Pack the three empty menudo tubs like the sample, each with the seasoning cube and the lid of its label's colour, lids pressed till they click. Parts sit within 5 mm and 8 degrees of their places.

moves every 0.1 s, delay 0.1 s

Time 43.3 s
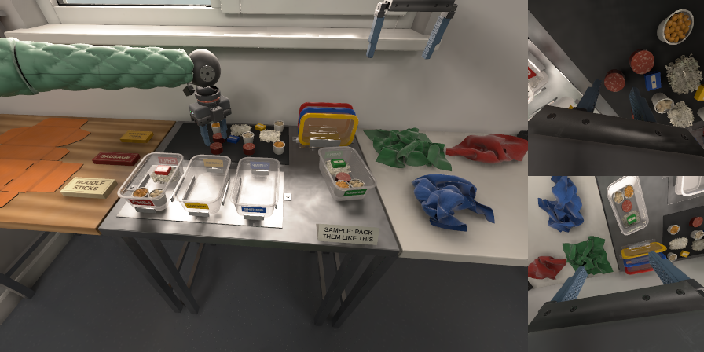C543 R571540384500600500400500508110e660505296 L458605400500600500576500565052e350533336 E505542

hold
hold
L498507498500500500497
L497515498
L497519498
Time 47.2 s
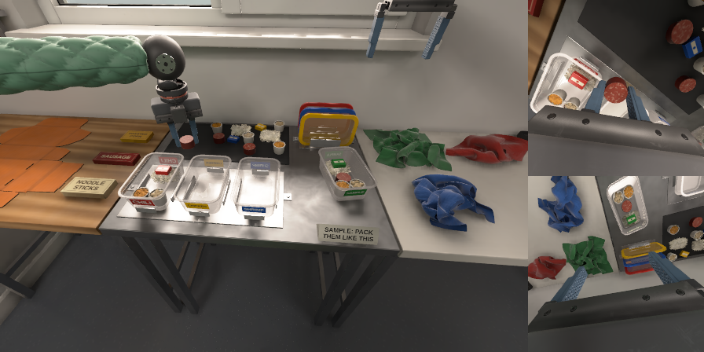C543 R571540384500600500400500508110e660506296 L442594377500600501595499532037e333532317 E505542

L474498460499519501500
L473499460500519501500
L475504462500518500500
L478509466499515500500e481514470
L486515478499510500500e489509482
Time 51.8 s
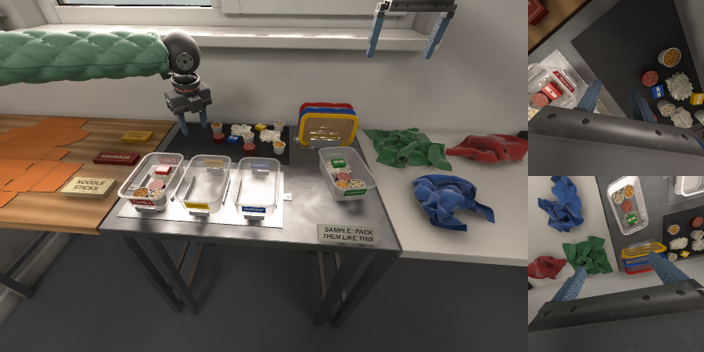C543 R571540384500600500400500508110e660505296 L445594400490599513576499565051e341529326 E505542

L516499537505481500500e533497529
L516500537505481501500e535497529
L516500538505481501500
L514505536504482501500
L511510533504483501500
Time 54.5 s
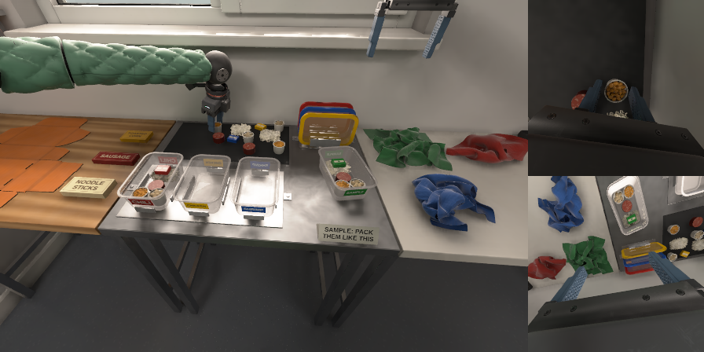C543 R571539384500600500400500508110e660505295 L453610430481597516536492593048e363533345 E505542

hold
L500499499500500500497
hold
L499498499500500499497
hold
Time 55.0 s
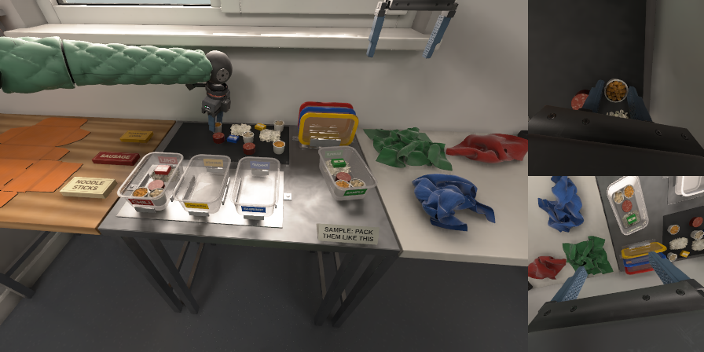C543 R571539384500600500400500508110e660505295 L453610430482597516536492593039e363533345 E505542

L499499499500500500497
L500499499
hold
hold
L501492498
L503483496e506494503
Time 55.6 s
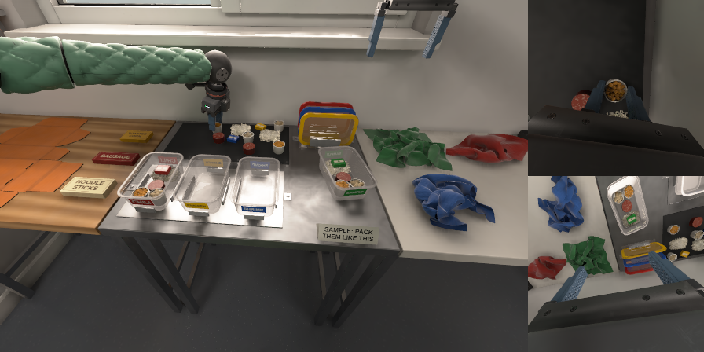C543 R571539384500600500400500508110e660505296 L453609430482597516536492593038e363534345 E505542

L505471495e507488502
L507463491e507486501
L511460481500499500500e504487499
L514464470500498500500e503486498
L516477459500496500500e500489497
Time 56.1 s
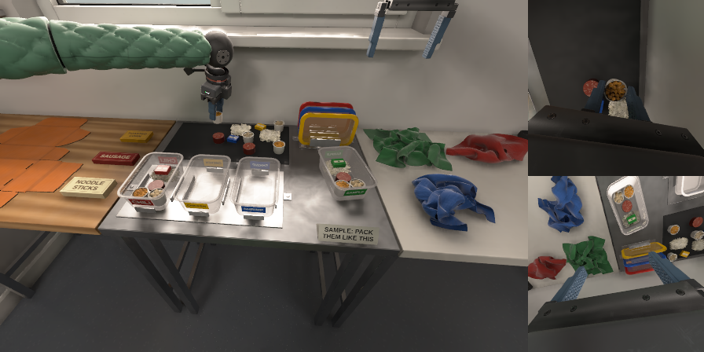C543 R571539383500600500400500508110e660505295 L456595425482597516535492593037e363526344 E505542

L518490449500495500500e500494498
L518498446499495500500e501497500
L519499446499495500500e502497501
L519499445500495500500e504498502
L518500445500495500500e505497502
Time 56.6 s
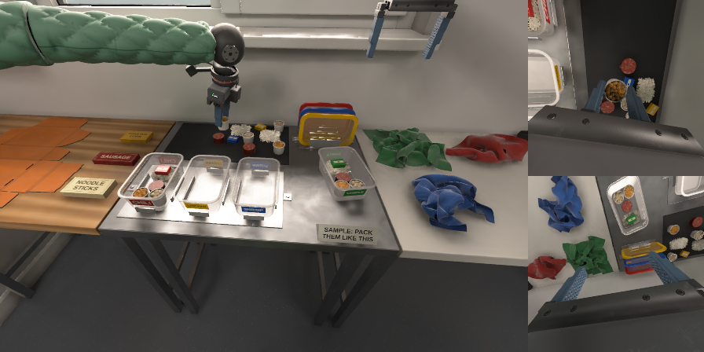C543 R571540384500600500400500508110e660506296 L465590400481597514528491596037e361521341 E505542

L518499445499496500500e506495503
L518499445499496500500e510495505
L519499446499495500500e512496507
L519500445499495499500e513495507
L519499445499495499500
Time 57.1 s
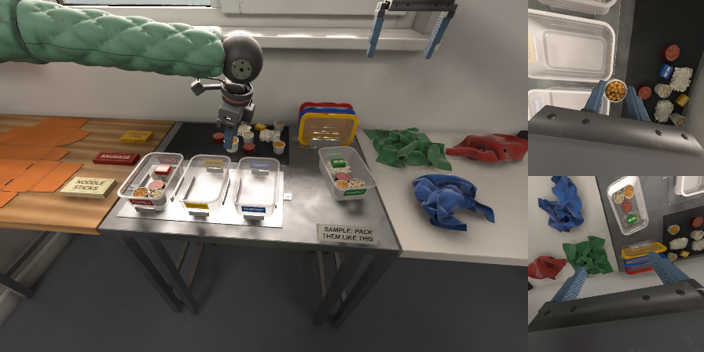C543 R571539384500600500400500508110e660505296 L475589372479597513520491598037e364517342 E505542

L518500445500495500500
L517504448500495500500
L516509454499496500500e522497512
L510516469
L504519487
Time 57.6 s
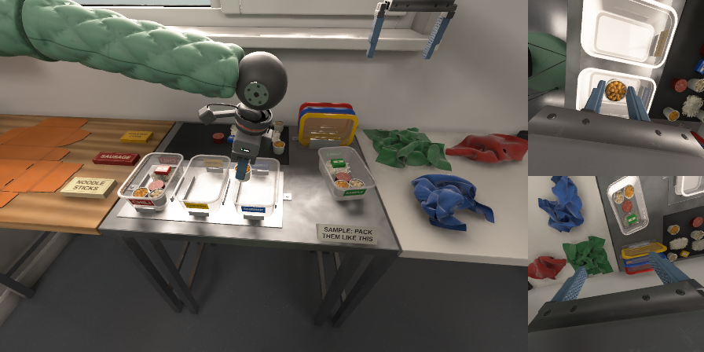C543 R571540384500600500400500508110e659506296 L484591345478597511511491599037e374513346 E505542

L500514496500499499500
hold
hold
hold
hold
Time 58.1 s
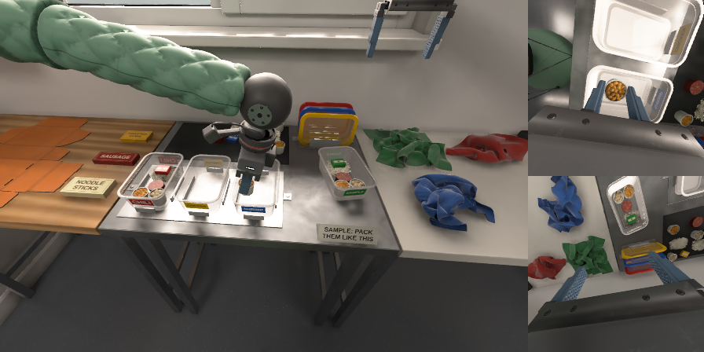C543 R571540384500600500400500508110e659505296 L486597341478597511510491599037e376515348 E505542

hold
L499508499
L499517499
L499522499
L499521499
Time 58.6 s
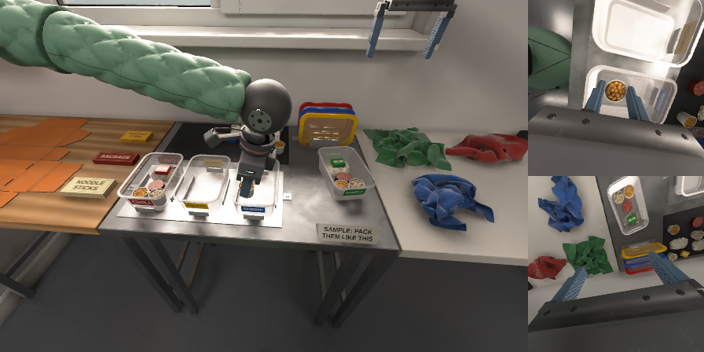C543 R571540384500600500400500508110e659505296 L486601342478597511510491599037e376517349 E505542

L499516499
L499511498
L499505498
L499501499500500500507
hold
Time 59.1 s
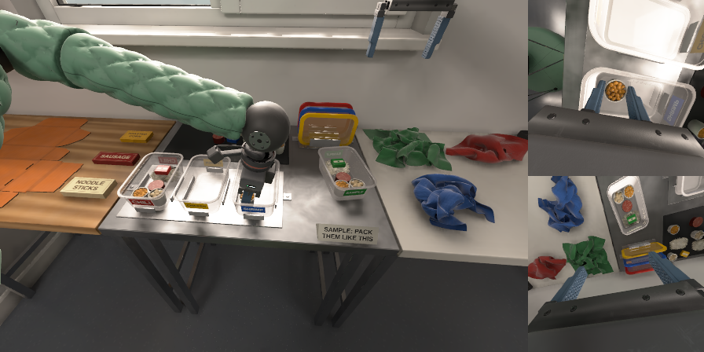C543 R571540384500600500400500508110e659505296 L486609341478597511510491599037e377522351 E505542

hold
hold
L500498499499500500500e500500501
L500497498494500498500e495505499
L500497497489499496500
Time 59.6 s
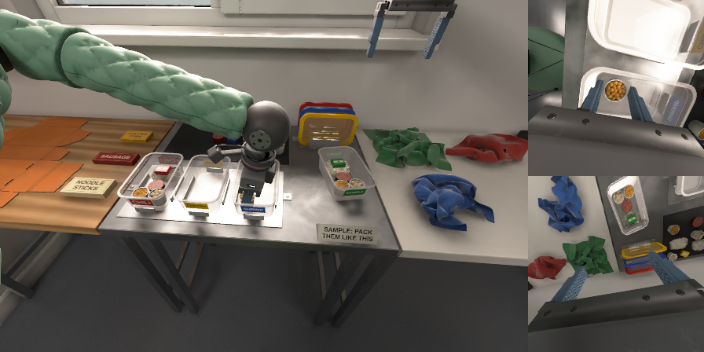C543 R571540384500600500400500508110e659506296 L486609341478597509510493599044e377522351 E505542

L499497496485498495500
L499496496482498495500
L500496496481498495500
L500496496482498495500
L500496496483498495500e488518498
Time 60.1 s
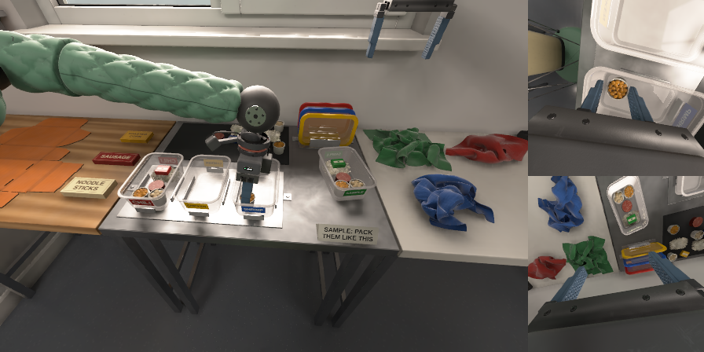C543 R571540384500600500400500508110e660505296 L486607340487597480508522597044e370529349 E505542

L500496496483498494500
L499497496485498495500
L499497497487498496500
L499497498492499498500
hold
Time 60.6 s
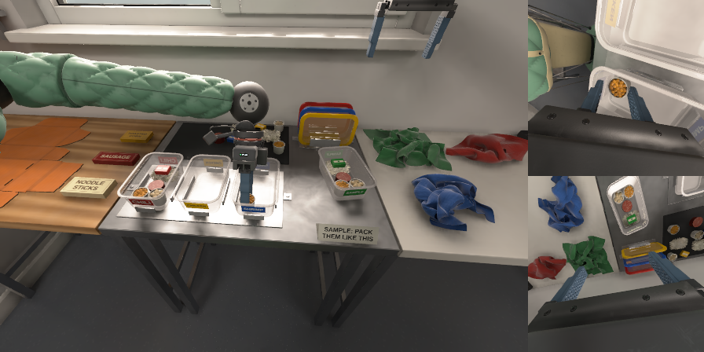C543 R571539384500600500400500508110e660505296 L486606338496589454507546588044e365538348 E505542

hold
hold
hold
L500489504
L500478511
L501466518e504485500
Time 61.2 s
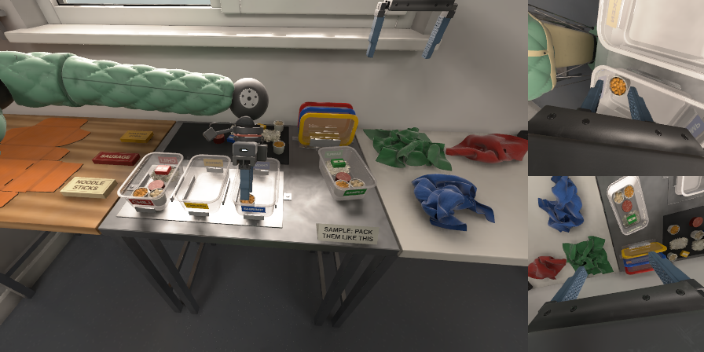C543 R571539384500600500400500508110e660505296 L486603340496588453507547588044e365538348 E505542

L501461525501502500500e507482501
L500470533504507499500e510488504
L498486540507512498507e511496506
L497497545509515497500e511501507
L496502544510515497500e510504507
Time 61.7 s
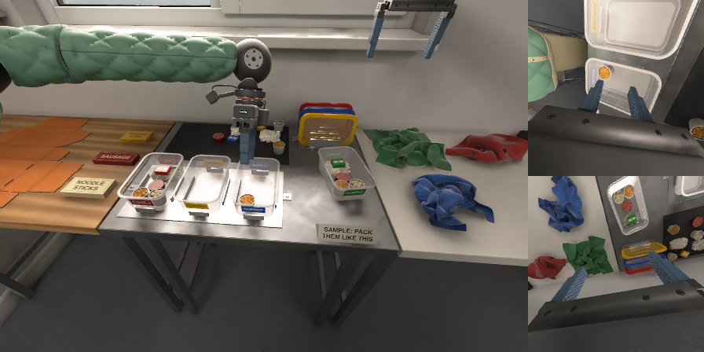C543 R571540384500600500400500508110e659505296 L486590357493591460519541589052e368531348 E505542

L496503543511516497500e510505507
L497503544511516497500e510505507
L497503544510516497500e510507507
L497503545510516497500e509505506
L497504545511516497500e507505505
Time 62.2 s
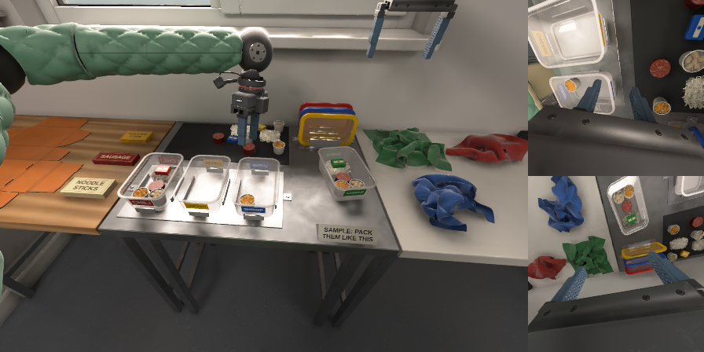C543 R571540384500600500400500508110e660505296 L485592381489597479546524585051e372532350 E505542

L497503545511516496500e507506505
L498503545511516496500e506508505
L498504544511516497500e508509506
L498511540510515497500e507512506
L497518535508512498500e504515505
